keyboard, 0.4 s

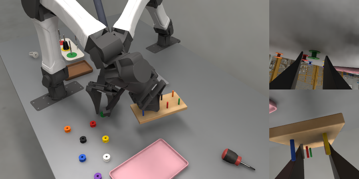R 57 509 549, 73 62 29, -36 -1 93, 44. L -106 602 608, -21 69 -70, 96 0 -29, 40. Camera 616, 0 63 77, 100 0 0

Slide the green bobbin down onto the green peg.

R> x10 L> a1 r1 s1 x31
